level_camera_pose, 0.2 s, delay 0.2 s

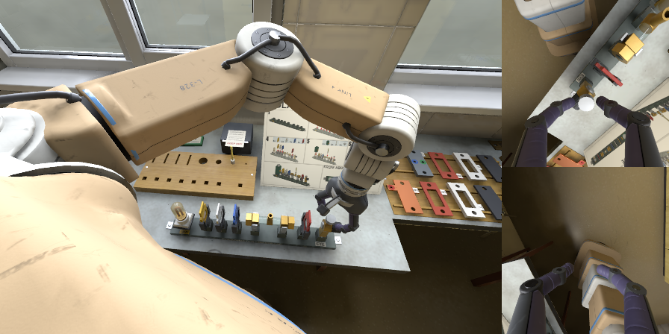R 418 440 -98, -1 100 -1, -38 -1 -92, 35, tips 0 -26 146, 0 25 147. L 205 513 251, 0 100 -1, -60 1 80, 32, tips 0 25 146, 0 -24 146. Base. Head 41 50. Camera 652, 0 77 64, 100 0 0
R604610225499600499462499408035t500500500i500500500 L551628313500600499440501580032t500500500i500500500 B500500500 E500500

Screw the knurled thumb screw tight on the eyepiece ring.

R604610226500600499462499408035 L551628313500600499400500500032
